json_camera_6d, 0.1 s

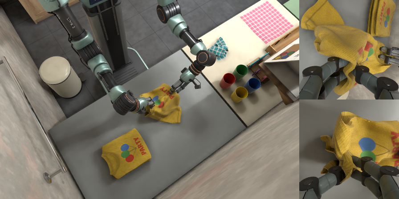R -6 35 1110, 41 7 91, 72 -63 -28, 0, tips 0 -6 143, 12 7 145, -12 8 145. L 119 -42 1136, -59 62 51, -58 11 -81, 0, tips 0 8 147, 12 -6 148, -12 -6 149. Base. Camera 1197, 1 -33 -94
{"right": {"position": [-0.006, 0.035, 1.110], "rotation": [-0.556, -0.771, 0.309, 0.723, -0.632, -0.277], "gripper": 0.000, "thumb": [0.000, -0.006, 0.143], "index": [0.012, 0.007, 0.145], "middle": [-0.012, 0.008, 0.145]}, "left": {"position": [0.119, -0.042, 1.136], "rotation": [0.559, 0.776, -0.292, -0.580, 0.114, -0.807], "gripper": 0.000, "thumb": [0.000, 0.008, 0.147], "index": [0.012, -0.006, 0.148], "middle": [-0.012, -0.006, 0.149]}, "base": [0.000, 0.000, 0.000]}

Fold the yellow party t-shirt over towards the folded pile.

{"right": {"position": [-0.018, 0.017, 1.135], "rotation": [-0.561, -0.781, 0.275, 0.722, -0.624, -0.299], "gripper": 0.000, "thumb": [0.000, 0.004, 0.138], "index": [0.012, -0.001, 0.141], "middle": [-0.012, -0.002, 0.141]}, "left": {"position": [0.107, -0.061, 1.162], "rotation": [0.559, 0.782, -0.276, -0.582, 0.133, -0.802], "gripper": 0.000, "thumb": [0.000, -0.009, 0.139], "index": [0.012, 0.007, 0.142], "middle": [-0.012, 0.010, 0.142]}, "base": [0.000, 0.000, 0.000]}
